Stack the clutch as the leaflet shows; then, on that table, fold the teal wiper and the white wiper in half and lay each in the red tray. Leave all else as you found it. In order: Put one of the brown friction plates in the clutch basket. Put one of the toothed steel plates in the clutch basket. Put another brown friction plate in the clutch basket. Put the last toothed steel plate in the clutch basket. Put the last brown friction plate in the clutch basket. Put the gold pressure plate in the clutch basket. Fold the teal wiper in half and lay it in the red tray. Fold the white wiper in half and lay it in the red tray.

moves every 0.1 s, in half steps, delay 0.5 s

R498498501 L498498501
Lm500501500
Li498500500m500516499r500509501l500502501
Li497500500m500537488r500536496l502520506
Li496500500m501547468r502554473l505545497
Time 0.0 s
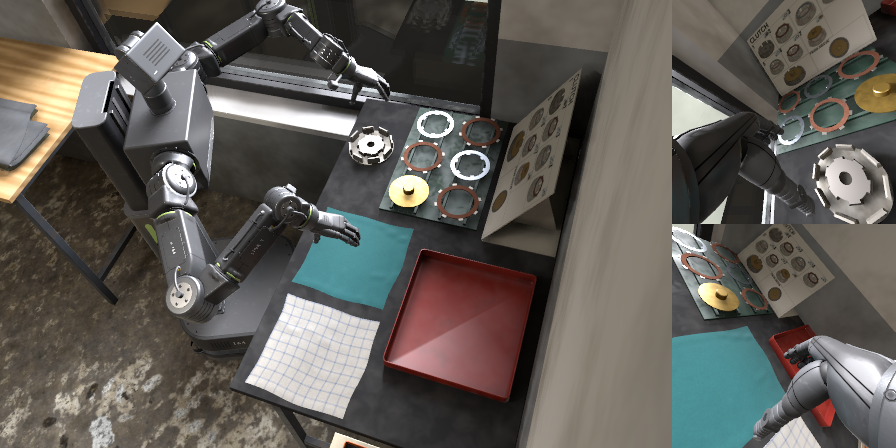C555 R456818456500600500600500505081t513490603i518589604m503590605r489590602l476588586e378798408 L481816570500600500400500495081t513510603i518411604m503410605r489410602l476412586e414782632

Li497500500m502536463r502544456l506552473
Lm501516473r502520459l504533460
hold
Lm500501494l500500488
Ll500500496
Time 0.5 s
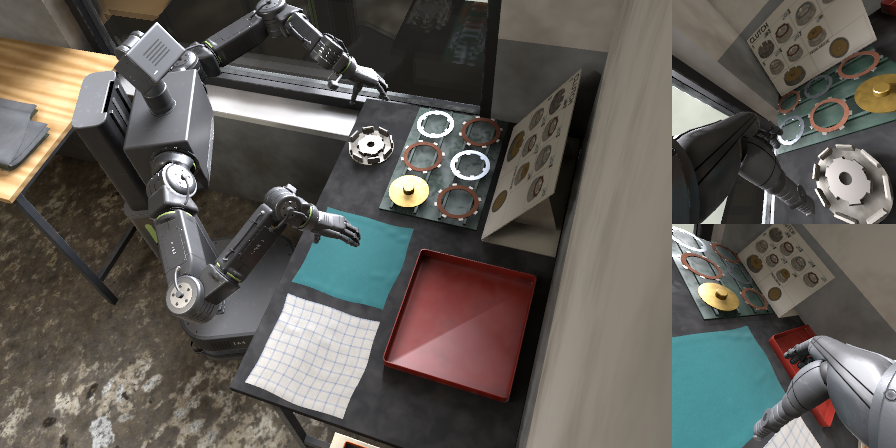C555 R456818456500600500600500505081t513490603i518589604m503590605r489590602l476588586e378798408 L481816570500600500400500495065t513510603i514411604m504455584r490457588l479446589e414782632

B502498496
B506494485
B511488469
Lm500500499 B516481455
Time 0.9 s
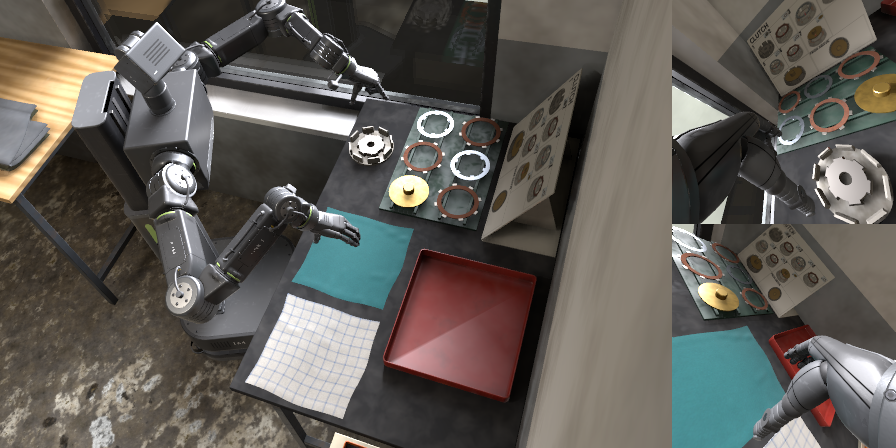C555 R456818456500600500600500505081t513490603i518589604m503590605r489590602l476588586e378798408 L481816570500600500400500495061t513511603i513412604m505463565r491466556l482467552e415782632

L500500494 B520476443
B523472434
B525470429
B526469427
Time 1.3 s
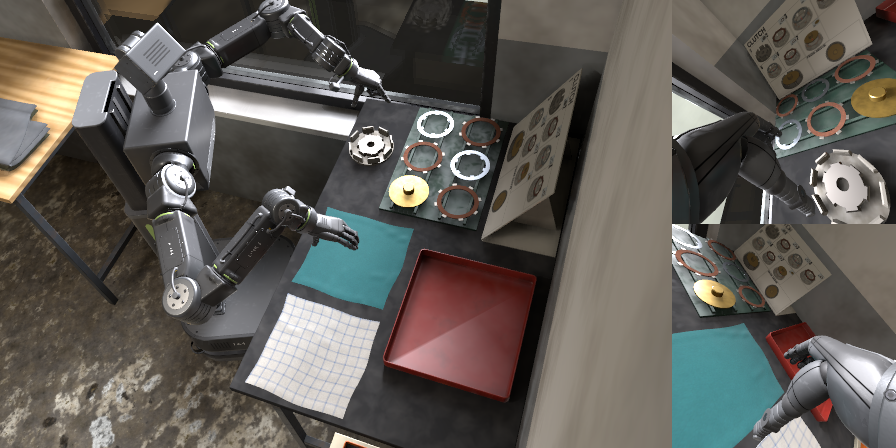C555 R455818449500600500600500500081t513490603i518589604m503590605r489590602l476588586e375798404 L484815562500600500400500500060t513511603i513412604m505464563r491466556l482468551e421782626

B525470429
B523473434
B520477443
B516481454
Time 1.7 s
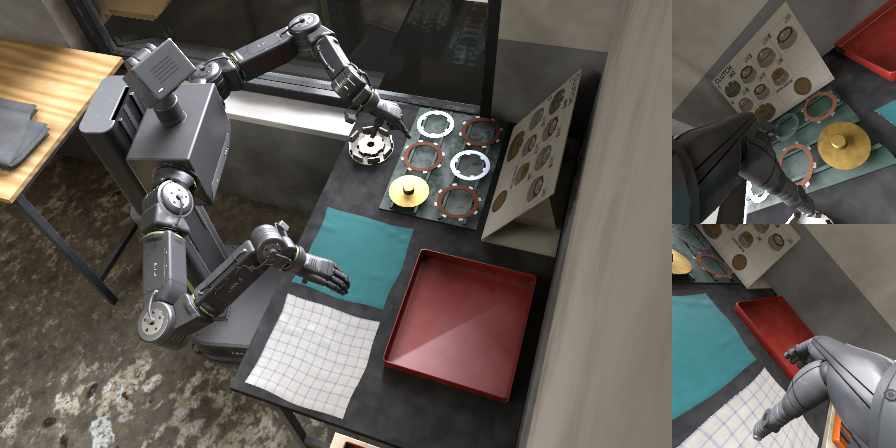C555 R447818417500600500598500482081t513490603i518589604m503590605r489590602l476588586e360798389 L497816523500600500402500518060t513511603i513412604m505464562r491466556l482468551e446782598

B511487469
B505494484
hold
R499496509
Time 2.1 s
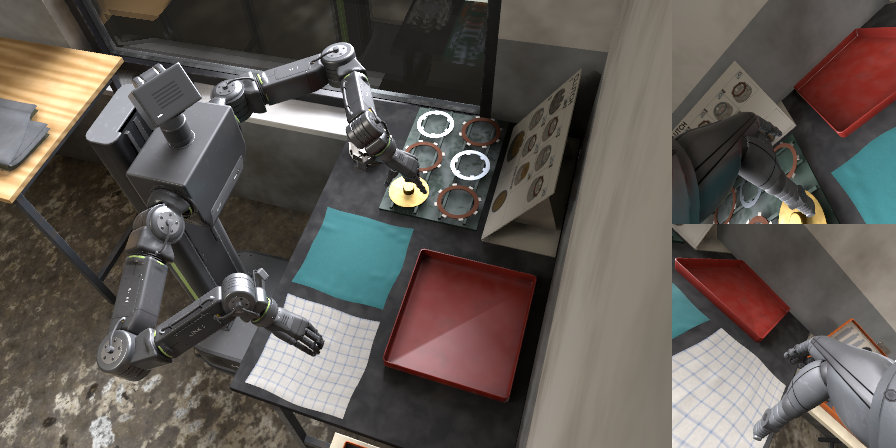C555 R431818383500600501592500462081t513490603i518589604m503590605r489590602l476588586e341798376 L502816476500600500408500538060t513511603i513412604m505464562r491466556l482468551e467782564

hold
hold
hold
hold
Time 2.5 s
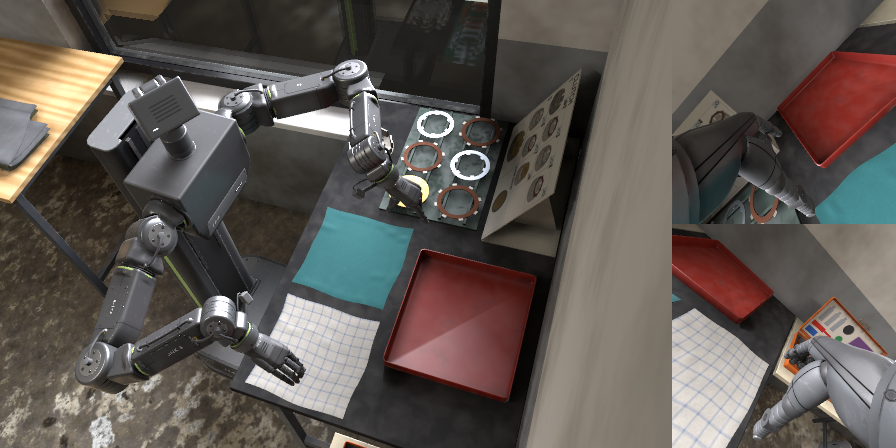C555 R426818378500600500591500458081t513490603i518589604m503590605r489590602l476588586e335798372 L501815468500600500409500542060t513511603i513412604m505464562r491466556l482468551e472782553

hold
L501504521500506500500t500499500i500501500e496496520
L506512540500514500500t500494501i500507501e491488546
L510522566500524500500t500488501i500512501e483490574
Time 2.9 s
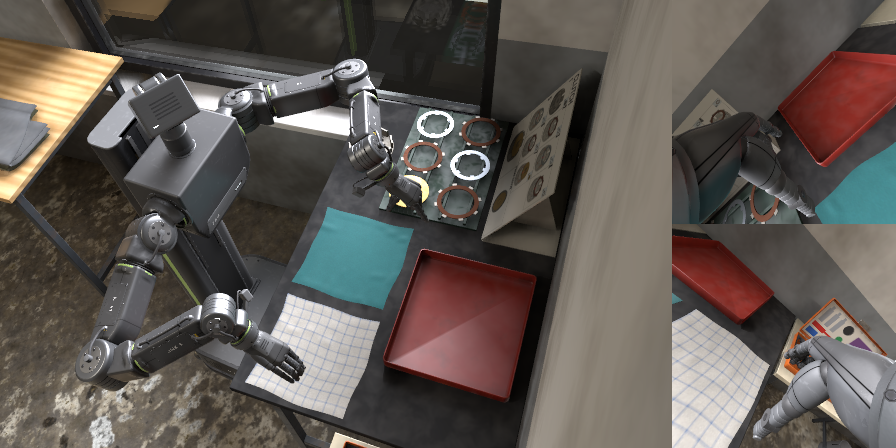C555 R426818378500600500591500458081t513490603i518589604m503590605r489590602l476588586e335798372 L501816467500600500409500542060t513511603i513412604m505464562r491466556l482468551e472782553

L514528588500532500500t500485501i500511500e474502600
L520536612498540501500t500488500e464518614
L522542630498546501500t500495500i500500499e451528627
L523546640498550501500t500498500i499500500
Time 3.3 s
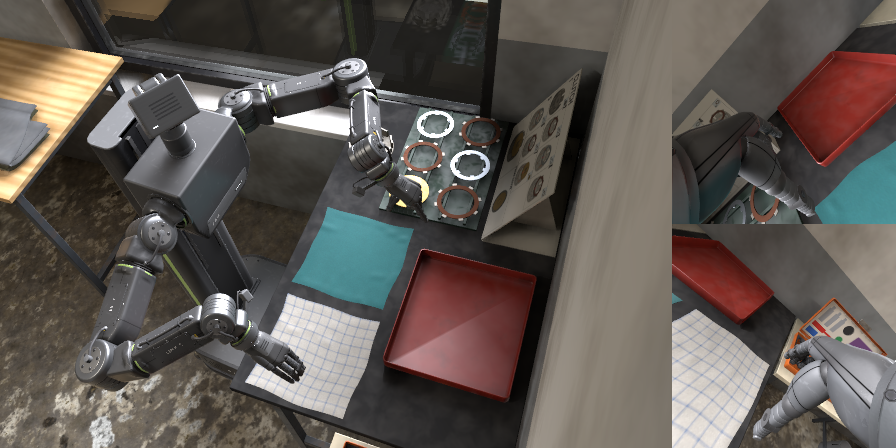C555 R426818378500600500591500458081t513490603i518589604m503590605r489590602l476588586e335798372 L502816470500600500410500545056t513509604i513416605m505464562r491466556l482468551e471781556

L525548646500552500500t500491500i500509500m500500499r500500499l501499499
L525548646500552500500t500498500i500502500m501500500
L525548646500552500500t500492500i500508500
L525548646500552500500t500503500i500498500m500500501
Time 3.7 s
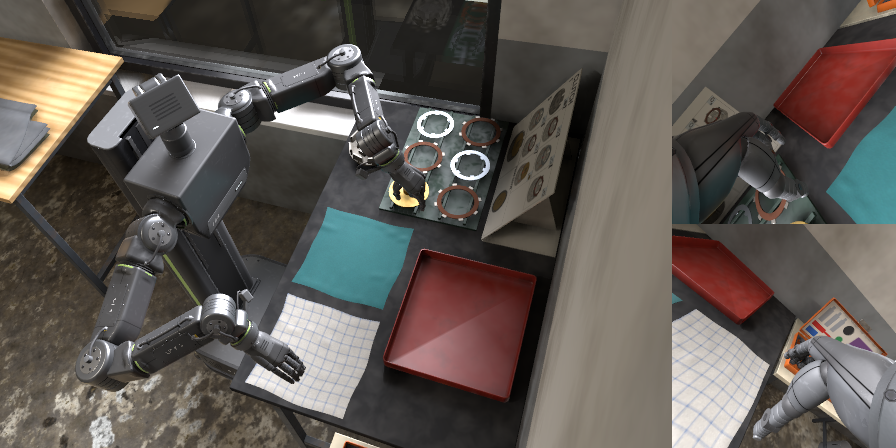C555 R426818378500600500591500458081t513490603i518589604m503590605r489590602l476588586e335798372 L505823488500600500423500564037t513494604i513426605m505464562r491466556l482468551e466782573

L526548648500554500500i500498500
L527546645499554498500
L525544639499552498500
L522540624499546498500
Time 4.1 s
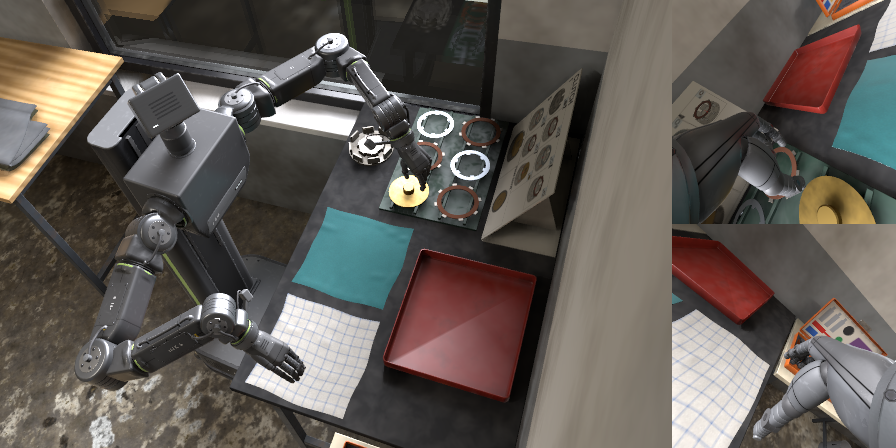C555 R426818378500600500591500458081t513490603i518589604m503590605r489590602l476588586e335798372 L509830508500600500442500581030t513489605i513431606m506464562r492466555l482467550e456787590

L518534606500540500500
L514528584500532500500
L509520562500524500500
L505514539
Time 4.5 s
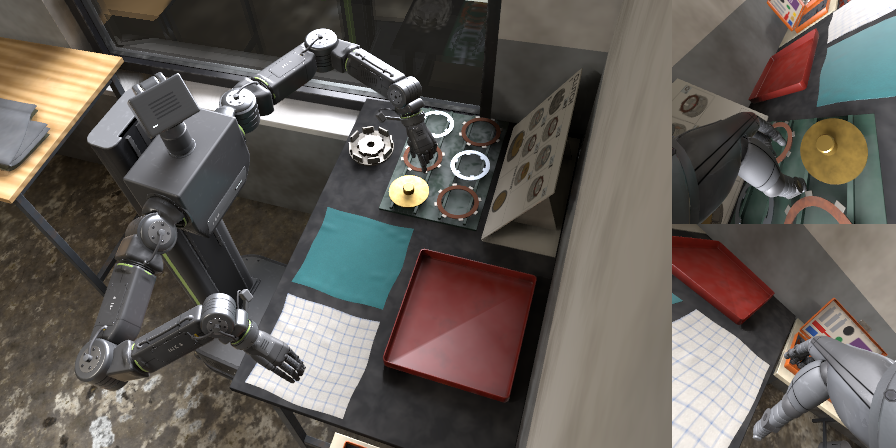C555 R426818378500600500591500458081t513490603i518589604m503590605r489590602l476588586e335798372 L513837531499600500467500595033t513492605i513429606m505464563r492466555l482467550e449790598

L500508519502508499500
hold
hold
L498500501
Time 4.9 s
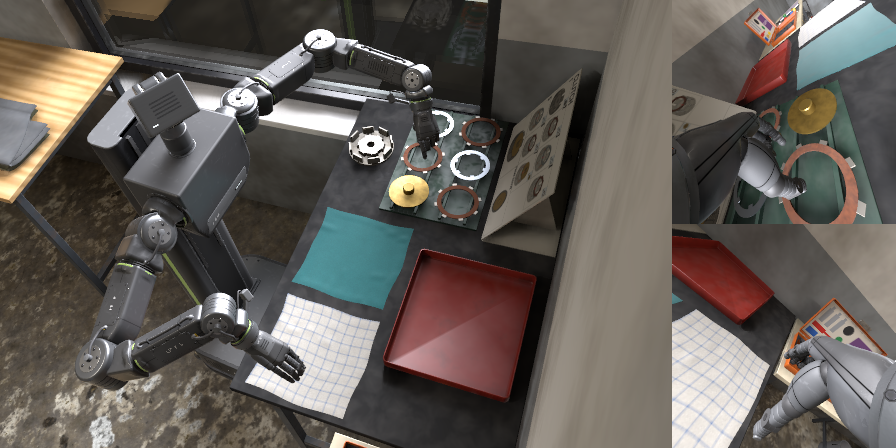C555 R427818378500600500591500458081t513490603i518589604m503590605r489590602l476588586e335798372 L516842546499600499486501599033t513492605i513429606m505464563r492466555l482467550e448791598

hold
hold
hold
hold
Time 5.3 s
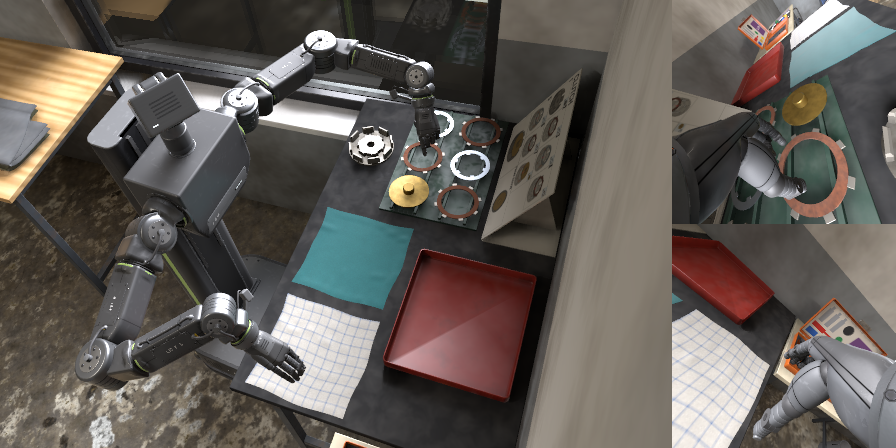C555 R426818378500600500591500458081t513490603i518589604m503590605r489590602l476588586e335798372 L516844548500600500490500599033t513492605i513429606m505464563r492466555l482467550e448792598

hold
hold
L497496499
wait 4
L496516501
L496534499
L495546498
L497550497499500498500
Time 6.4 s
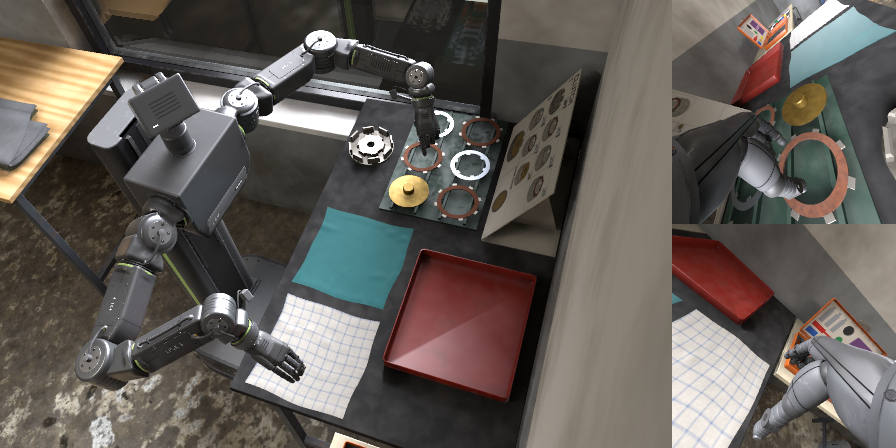C555 R426818378500600500591500458081t513490603i518589604m503590605r489590602l476588586e335798372 L516844548500600500490500599033t513492605i513429606m505464563r492466555l482467550e448792598

L497544497e505506496
L497538499
L498530501
L498524501
L498516501
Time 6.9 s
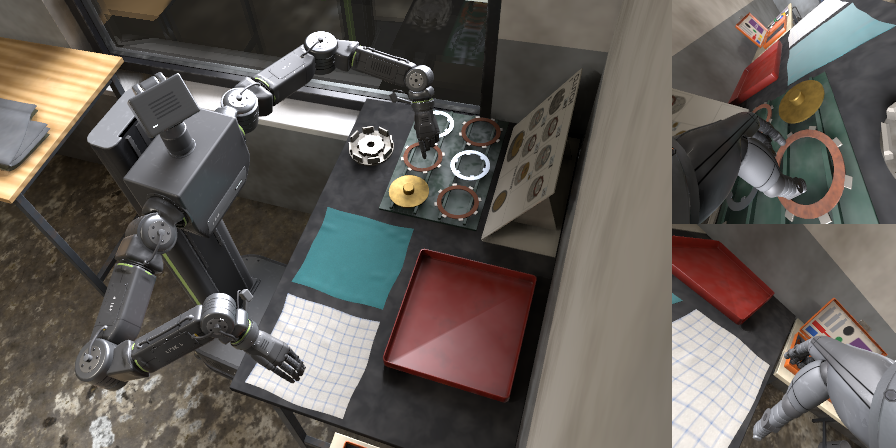C555 R426818378500600500591500458081t513490603i518589604m503590605r489590602l476588586e335798372 L516850548500600500490500599033t513492605i513429606m505464563r492466555l482467550e448793598

hold
hold
hold
L498494501
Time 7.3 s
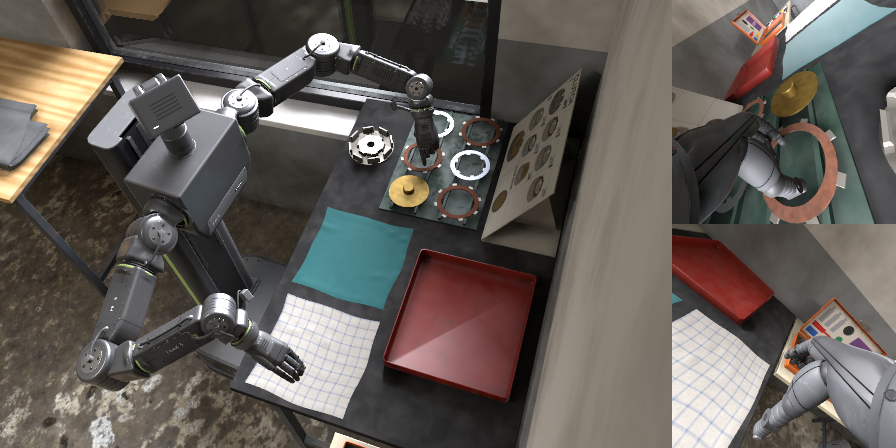C555 R426818378500600500591500458081t513490603i518589604m503590605r489590602l476588586e335799372 L516855548500600500490500599033t513492605i513429606m505464563r492466555l482467550e449794597

L498490501
L498488501
hold
hold
hold
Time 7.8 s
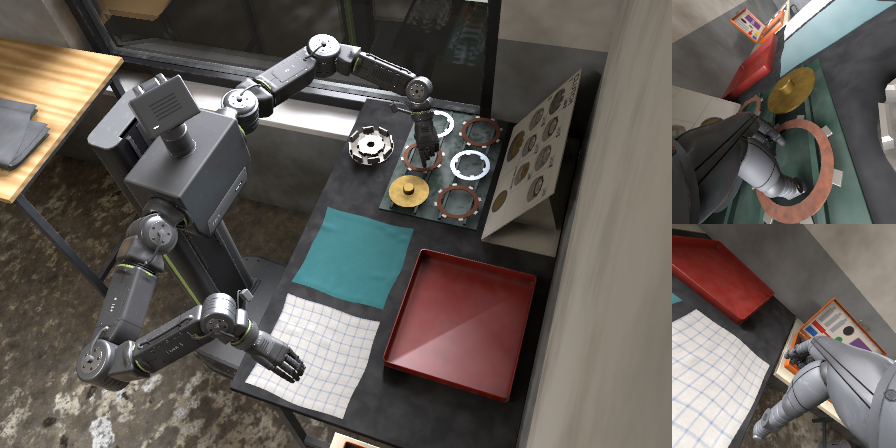C555 R426818378500600500591500458081t513490603i518589604m503590605r489590602l476588586e335799372 L516856548500600500490500599033t513492605i513429606m505464563r492466555l482467550e449794597

hold
Lt500503500i500497500
Lt500509500i500491500
Lt500514500i500486500
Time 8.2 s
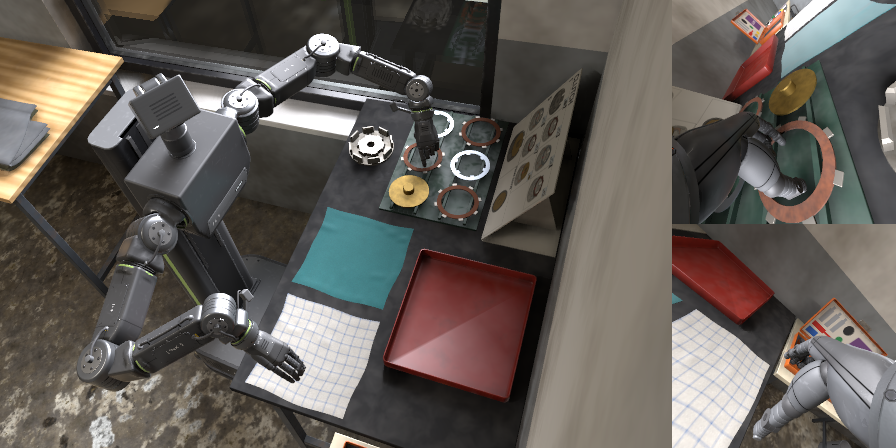C555 R426818378500600500591500458081t513490603i518589604m503590605r489590602l476588586e335799372 L516855548500600500490500599033t513492605i513429606m505464563r492466555l482467550e449794597

hold
Lt500508499i500493499
Lt500509498i500492498
Lt500510497i500491497
Lt500512497i500490497
Lt500513496i500488496
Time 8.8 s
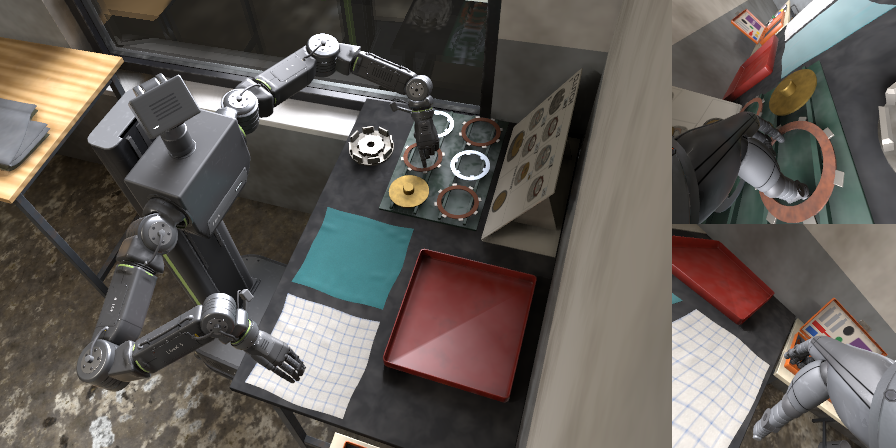C555 R426818378500600500591500458081t513490603i518589604m503590605r489590602l476588586e335799372 L516855548500600500490500599045t513500606i513421606m505464563r492466555l482467550e449794597

Lt501514496i500487496
L498496501t501515495i500485495
L498480501t501517495i500486496
L496460501t501518494
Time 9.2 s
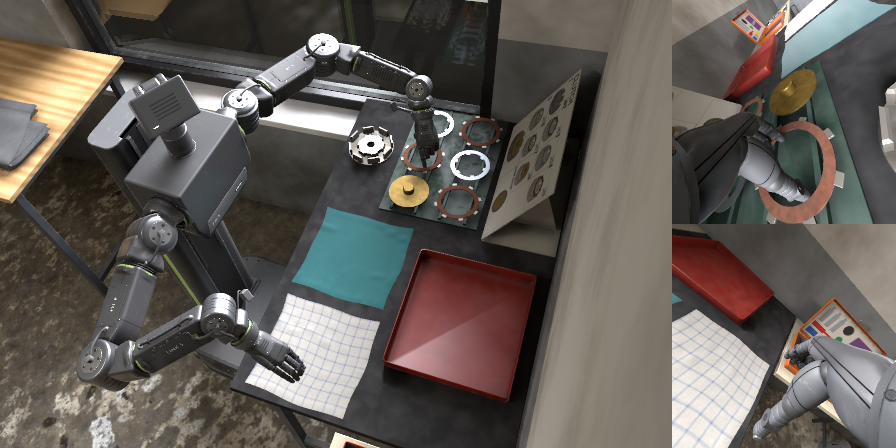C555 R426818378500600500591500458081t513490603i518589604m503590605r489590602l476588586e335799372 L516855548500600500490500599045t512500606i513421606m505464563r492466555l482467550e449794597

L487438505500502500500t501517495i500487497
L470428512500506500500t501508498i500495499
L438440528500516500500t500495503i500504502
L405462544500526500500t499492503i500505502
L381482554501532502500t499493503
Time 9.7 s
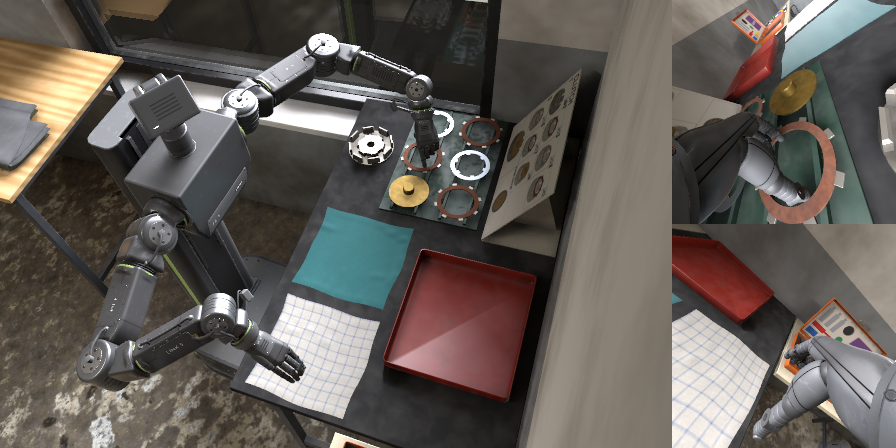C555 R427818378500600500591500458081t513490603i518589604m503590605r489590602l476588586e335799372 L516853548500600500490500599054t513507604i513416605m505464563r492466555l482467550e449793598

L372492559501536502500
L377496555499534503500
L388500550499530503500
L408508541499524503500
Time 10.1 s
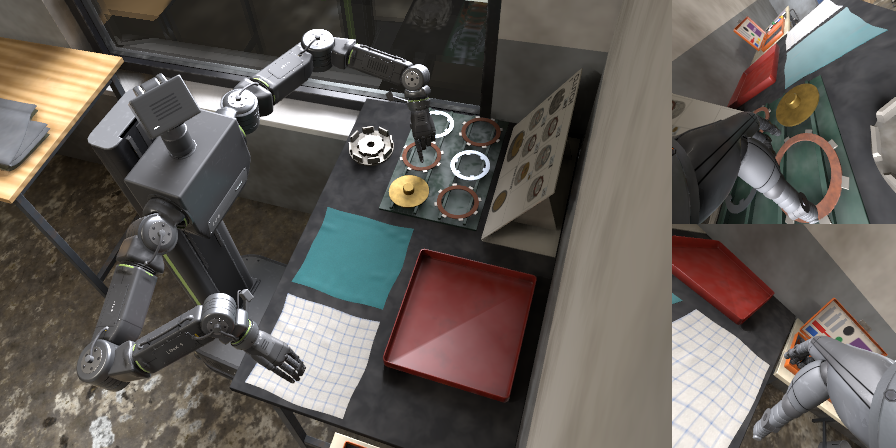C555 R427818378500600500591500458081t513490603i518589604m503590605r489590602l476588586e335799372 L508843551501600500496500600061t513511603i513412604m505464563r492466555l482467550e442791603

L428518531499518503500
L448526522
L465532516
L478526510
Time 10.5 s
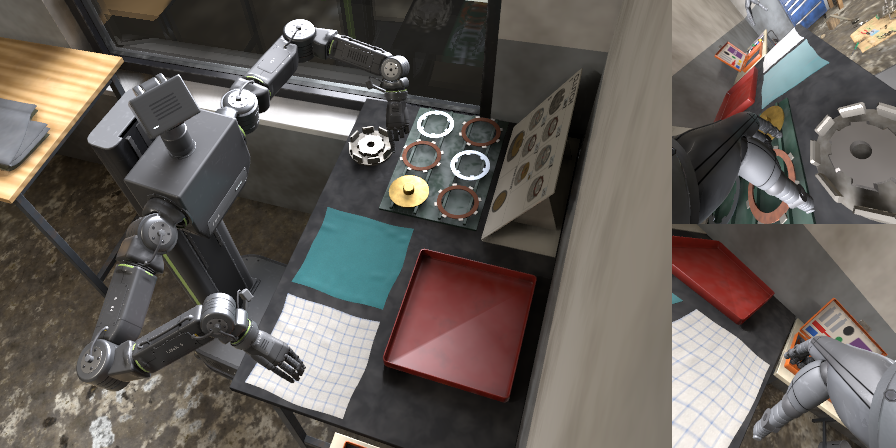C555 R426818378500600500591500458081t513490603i518589604m503590605r489590602l476588586e335799372 L489842560501600500514500599056t513508604i513414605m505464563r492466555l482467550e428788612

L489516506
L494508502
hold
hold
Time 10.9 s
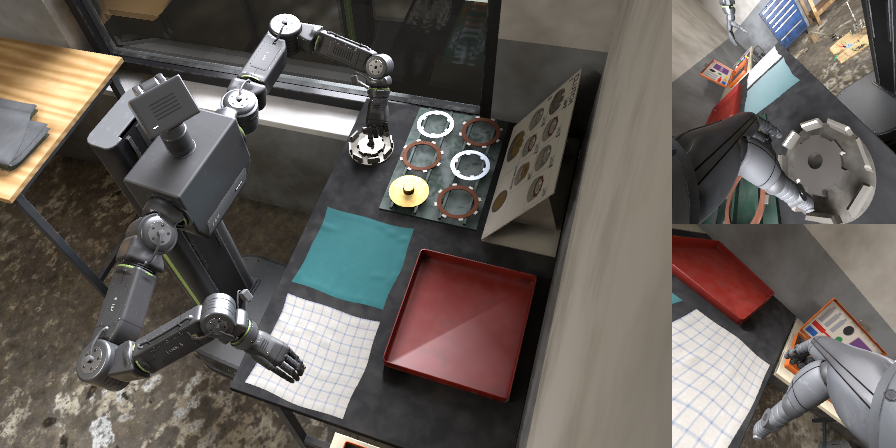C555 R426818378500600500591500458081t513490603i518589604m503590605r489590602l476588586e335799372 L480845564501600499521500598056t513508604i513414605m505464563r492466555l482467550e422786615

hold
L498480501t500496501i500505501
L504464499t500490501i500511501
L524458490500494500500t500487500i500514500
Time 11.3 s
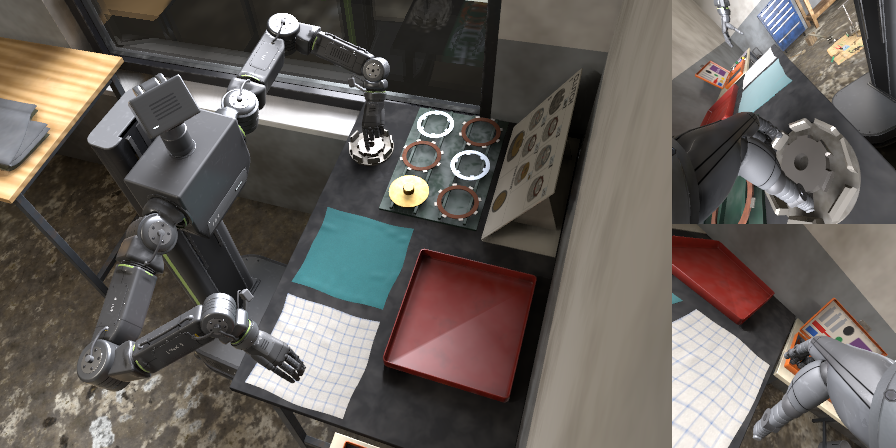C555 R426818378500600500591500458081t513490603i518589604m503590605r489590602l476588586e335799372 L479848565500600499522501598056t513508604i513414605m505464563r492466555l482467550e421786615

L549466477500486500500
L580480463500476500500t500497500i500504500
L604492453500470500500t500497500
L618500448500468500500
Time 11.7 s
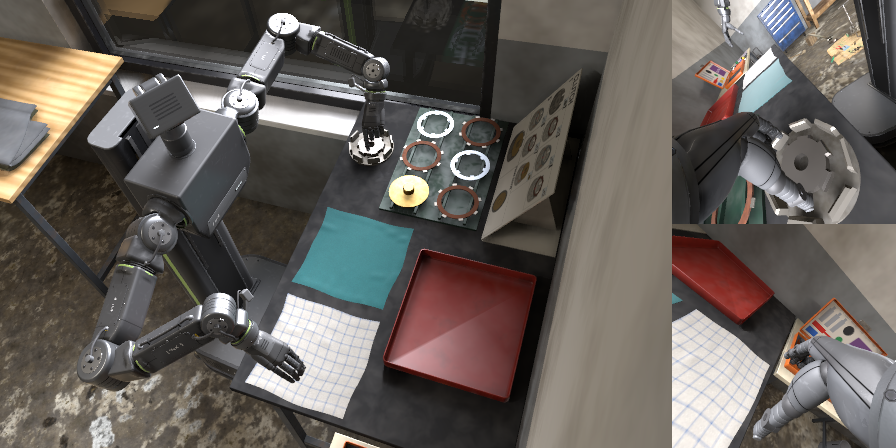C555 R426818378500600500591500458081t513490603i518589604m503590605r489590602l476588586e335799372 L479846565500600499522501598050t513504605i513419606m505464563r492466555l482467550e421786615

L619504446502468499500i500501500e590518449
L607504450501470497500e581514448
L593504457501472497500e568508453
L575504465501478497500
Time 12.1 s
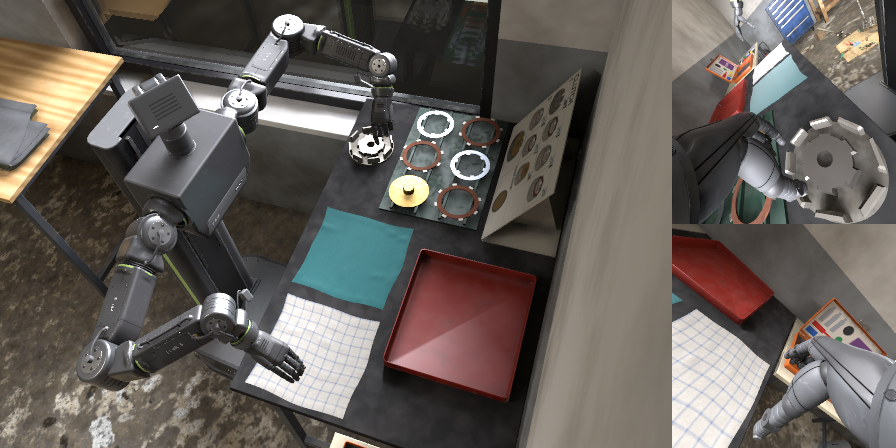C555 R426818378500600500591500458081t513490603i518589604m503590605r489590602l476588586e335799372 L489842560499600499512501599036t513495605i513428605m505464563r492466555l482467550e428787612

L555502475501484497500
L535502486501490497500
L517502494
L506502498
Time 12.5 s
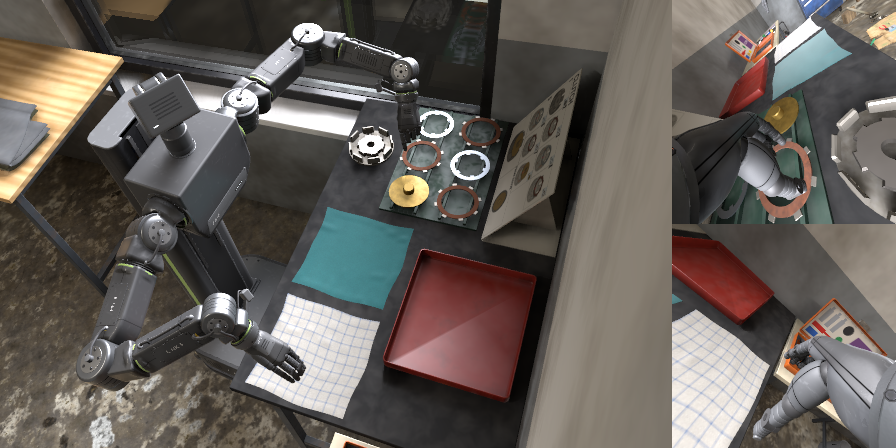C555 R427818378500600500591500458081t513490603i518589604m503590605r489590602l476588586e335798372 L507843552499600500495500600034t513492605i513429605m505464563r492466555l482467550e442790604

hold
hold
hold
L500514500
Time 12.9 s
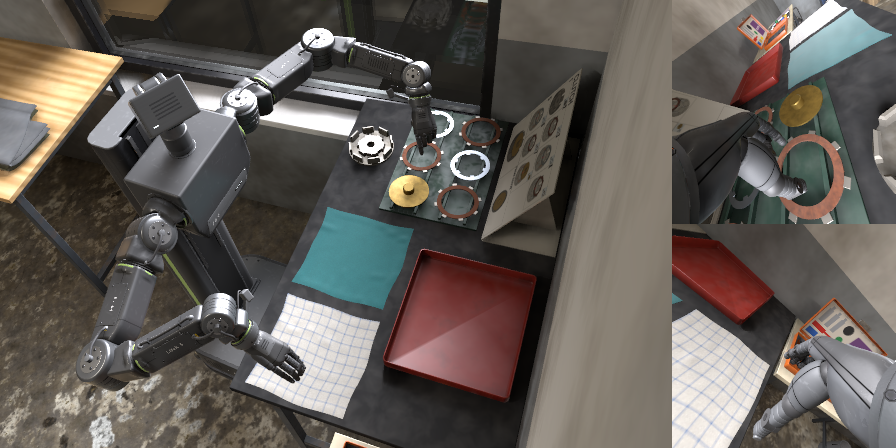C555 R427818378500600500591500458081t513490603i518589604m503590605r489590602l476588586e335798372 L515844549499600500488500599033t513492605i513429605m505464563r492466555l482467550e447791600

L500530500
L502540499
L499542498
L499536498499500498500
L498532501
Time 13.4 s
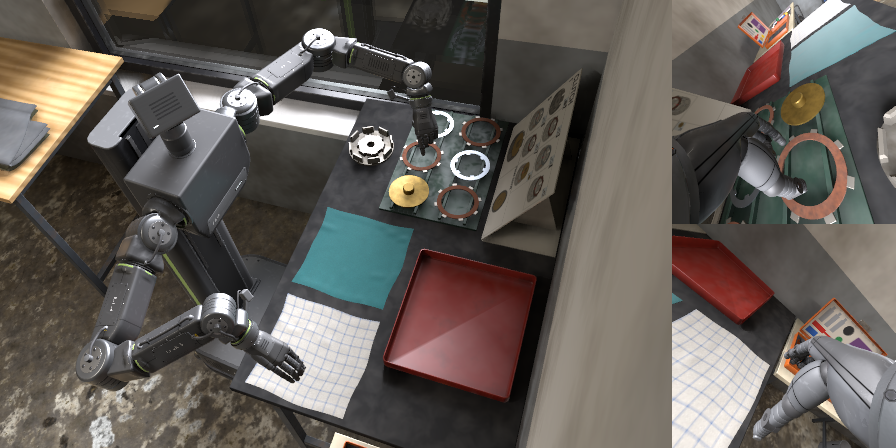C555 R426818378500600500591500458081t513490603i518589604m503590605r489590602l476588586e335798372 L515844549500600500488500599033t513492605i513429605m505464563r492466555l482467550e447791599

L498528501
L498524501
L498516501
hold
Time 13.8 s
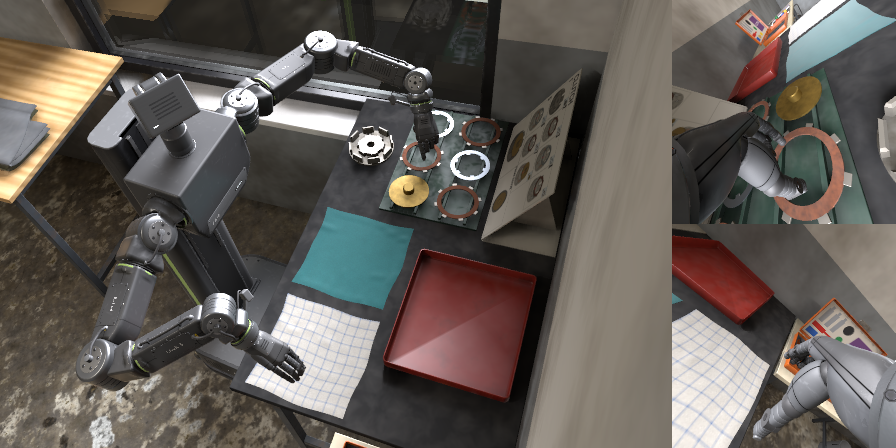C555 R427818378500600500591500458081t513490603i518589604m503590605r489590602l476588586e335798372 L515851549500600500488500599033t513492605i513429605m505464563r492466555l482467550e448793598

hold
hold
Lt500504500i500496500
Lt500509500i500491500
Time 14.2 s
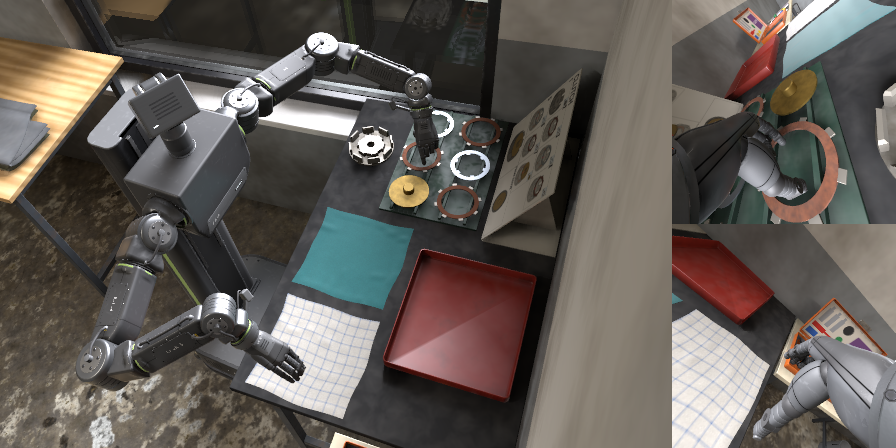C555 R426818378500600500591500458081t513490603i518589604m503590605r489590602l476588586e335798372 L515855549500600500488500599033t513492605i513429605m505464563r492466555l482467550e448794598

Lt500514499i500486499
hold
Lt500508499
Lt500509499i500492499
Lt500510498i500491498
Lt500511497i500489497
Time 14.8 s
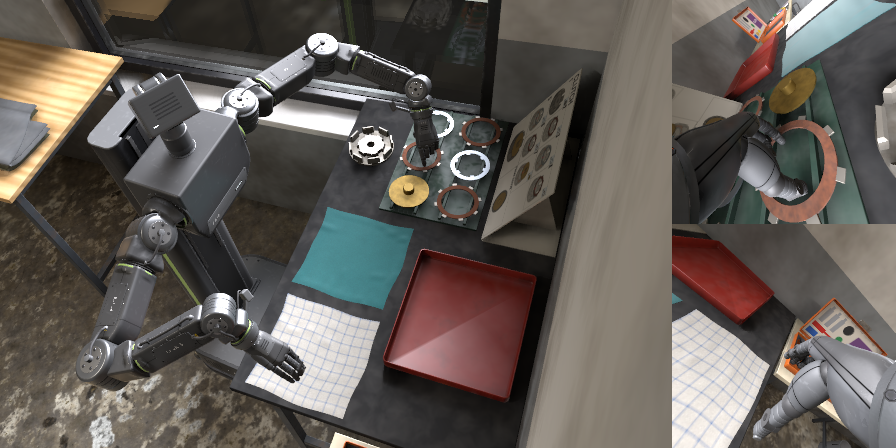C555 R426818378500600500591500458081t513490603i518589604m503590605r489590602l476588586e335798372 L515855549500600500488500599045t513500605i513421606m505464563r492466555l482467550e448794598

Lt501512496i500488496
Lt501514496i500487496
Lt501515496
Lt501515495i500488496
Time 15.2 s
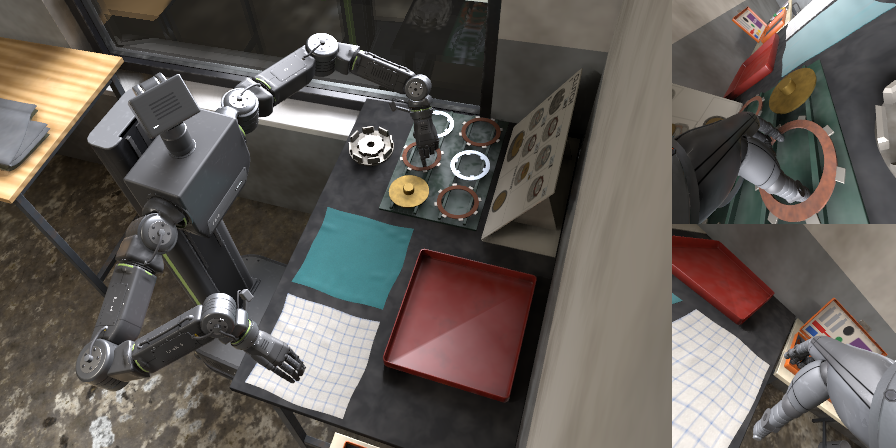C555 R426818378500600500591500458081t513490603i518589604m503590605r489590602l476588586e335798372 L515855549500600500488500599046t512500606i513421606m505464563r492466555l482467550e448794598

Lt501515496
Li499488497
Lt502513497i499488498
Li500489498
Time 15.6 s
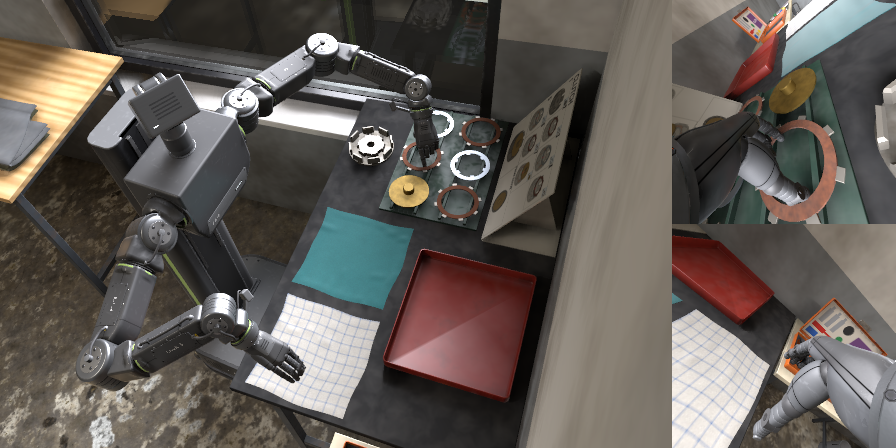C555 R426818378500600500591500458081t513490603i518589604m503590605r489590602l476588586e335798372 L515855549500600500488500599046t513501604i513422605m505464563r492466555l482467550e448794598

Li500490497
hold
Lt502512496
Lt502511497
Li500490498
Li500491499
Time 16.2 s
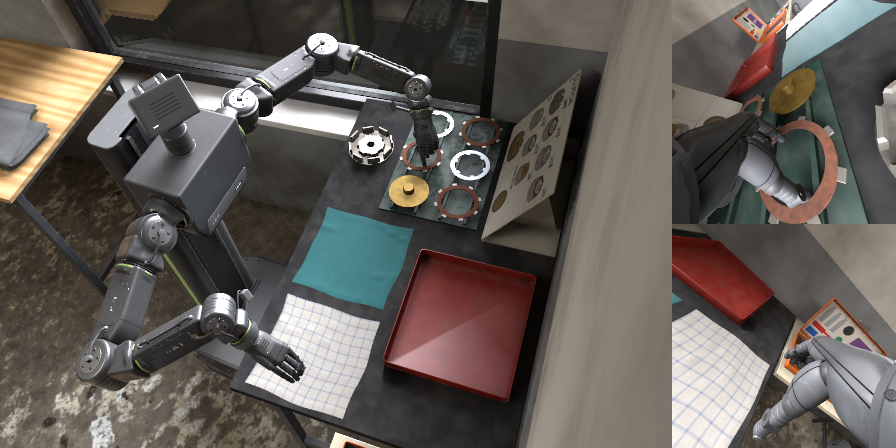C555 R426818378500600500591500458081t513490603i518589604m503590605r489590602l476588586e335798372 L515855549500600500488500599046t514502605i513423606m505464563r492466555l482467550e448794598

Lt501510498i500492499
Lt501509498i500493499
hold
hold
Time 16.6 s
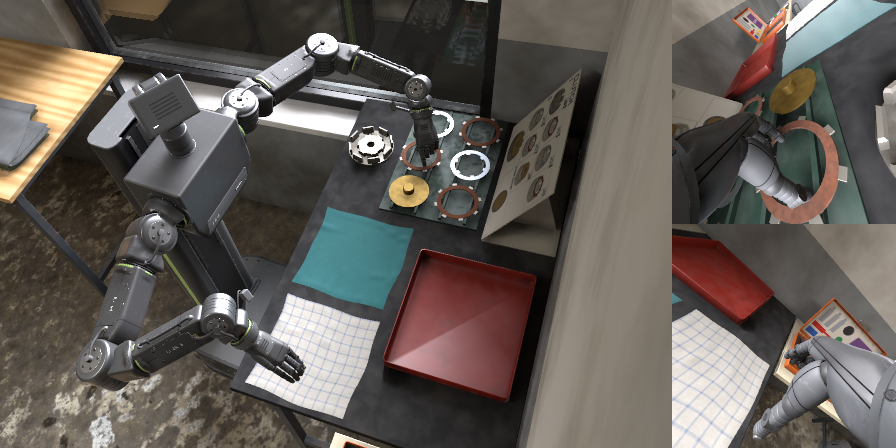C555 R426818378500600500591500458081t513490603i518589604m503590605r489590602l476588586e335798372 L515855549500600500488500599046t515502604i513423606m505464563r492466555l482467550e448794598

Lt501508498
Lt501507498i500494499
Lt500506498
Lt500505499
hold
Lt500504499
Lt502503499
Lt501502499
Lt502503500
Li501496499
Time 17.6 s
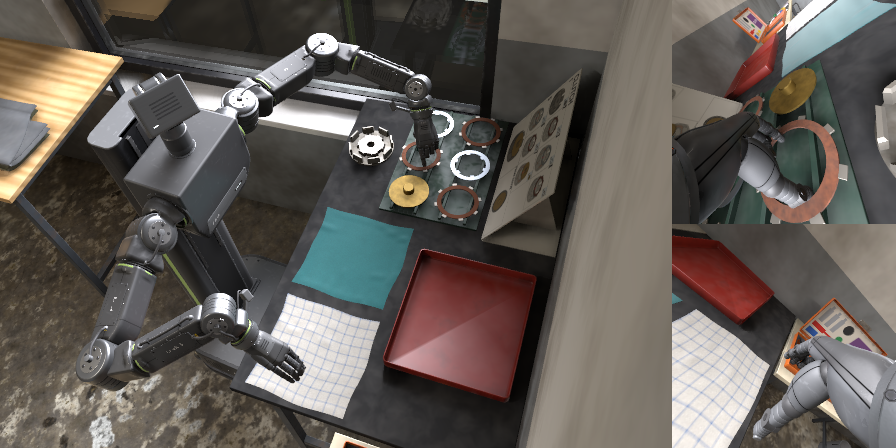C555 R426818378500600500591500458081t513490603i518589604m503590605r489590602l476588586e335798372 L515855549500600500488500599046t516501604i513422606m505464563r492466555l482467550e448794598

Li500497499
Lt500504499
Lt500503499
Li500498500
Li500499500
